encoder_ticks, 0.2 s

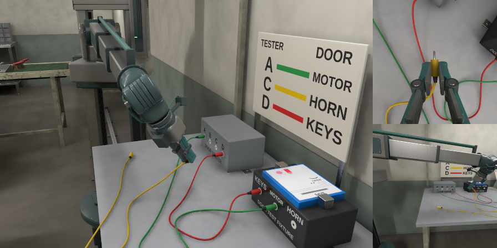R joints -23 84 208 209 32 -93 50, 782 434 116, -32 44 -84, 51 83 23, 11. Torso joints 704. Base. Camera 1537 462 487, -94 -4 -35, -4 100 0
1791,3007,208,209,2409,995,2616,11,704,0,0,2048

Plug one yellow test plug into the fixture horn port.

1784,3009,226,227,2446,1089,2688,0,704,0,0,2048
